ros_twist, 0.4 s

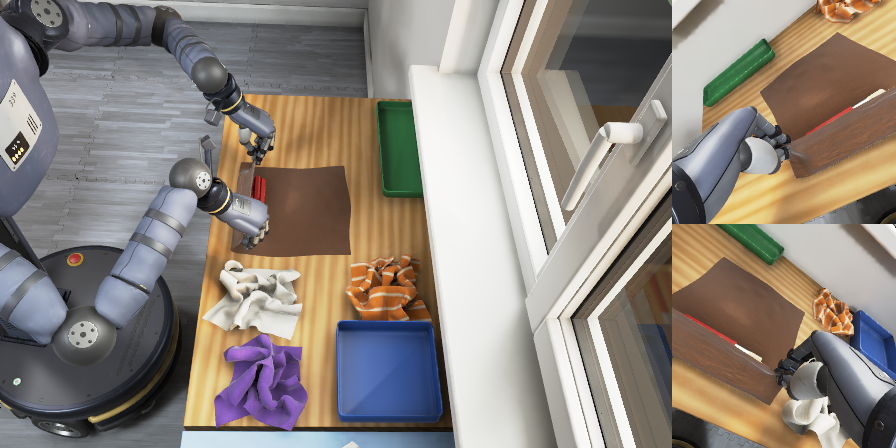R 525 8 818, -12 8 -99, 98 17 -10, 0, tips 14 46 122, 21 53 126, 5 52 125, -11 44 119, -27 49 109. L 494 215 815, -10 -11 -99, -98 -14 11, 0, tips 15 -51 121, 23 -55 127, 4 -48 124, -11 -44 120, -28 -49 109. Base. Camera 755 -698 1846, -4 59 -80, 99 14 5

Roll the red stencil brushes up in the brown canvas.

right_twist: {linear: {x: 0.036, y: 0.005, z: -0.017}, angular: {x: -0.04, y: 0.24, z: -0.04}}
right_gripper: {position: 0.000}
right_thumb: {thumb_x: 0.000, thumb_y: 0.003, thumb_z: 0.000}
right_index: {index_x: 0.000, index_y: 0.000, index_z: 0.000}
right_middle: {middle_x: 0.000, middle_y: 0.000, middle_z: 0.000}
right_ring: {ring_x: 0.000, ring_y: 0.000, ring_z: 0.000}
right_little: {little_x: 0.000, little_y: 0.000, little_z: 0.000}
left_twist: {linear: {x: 0.035, y: 0.007, z: -0.016}, angular: {x: -0.05, y: 0.24, z: 0.01}}
left_gripper: {position: 0.000}
left_thumb: {thumb_x: 0.001, thumb_y: -0.008, thumb_z: -0.008}
left_index: {index_x: 0.000, index_y: 0.004, index_z: -0.005}
left_middle: {middle_x: -0.001, middle_y: 0.003, middle_z: -0.002}
left_ring: {ring_x: 0.000, ring_y: 0.002, ring_z: 0.000}
left_little: {little_x: 0.000, little_y: 0.000, little_z: 0.000}
cmd_vel: {linear: {x: 0.000, y: 0.000}, angular: {z: 0.000}}
